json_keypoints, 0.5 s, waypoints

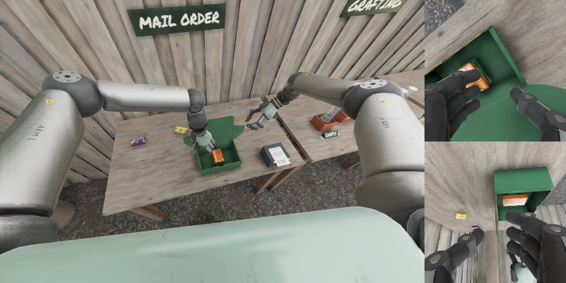R 631 -268 204, -10 71 -70, -99 -15 -1, 28, tips 0 -24 145, 23 22 147, 0 22 147, -23 22 147. L 514 -3 172, 5 -5 -100, 49 87 -2, 39, tips 0 29 145, 23 -27 147, 0 -27 147, -23 -27 146. Base. Head -6 55. Camera 129 -9 780, 57 -6 -82, -10 -99 0
{"right": {"points": [642.5, -352.4, 288.4, 654.5, -264.1, 204.5, 606.8, -271.4, 203.9], "thumb": [0.0, -23.7, 145.1], "index": [23.0, 22.3, 146.7], "middle": [0.0, 22.3, 146.7], "ring": [-23.0, 22.4, 146.7]}, "left": {"points": [508.4, 2.8, 292.0, 528.2, 22.2, 171.6, 499.7, -28.9, 172.9], "thumb": [0.0, 28.8, 144.7], "index": [23.0, -27.4, 146.6], "middle": [0.0, -27.4, 146.5], "ring": [-23.0, -27.2, 146.4]}, "base": [0.0, 0.0, 0.000], "head": [-0.104, 0.957]}

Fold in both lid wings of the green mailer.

{"right": {"points": [642.9, -351.8, 289.2, 654.6, -264.0, 204.7, 606.7, -271.4, 204.3], "thumb": [0.0, -23.2, 144.4], "index": [23.0, 22.6, 146.5], "middle": [0.0, 22.7, 146.5], "ring": [-23.0, 22.7, 146.6]}, "left": {"points": [532.6, 74.4, 346.4, 559.5, 70.5, 226.9, 514.2, 50.8, 227.6], "thumb": [0.0, 24.0, 144.7], "index": [23.0, -22.4, 146.7], "middle": [0.0, -22.4, 146.6], "ring": [-23.0, -22.6, 146.5]}, "base": [-0.6, 0.1, 0.000]}
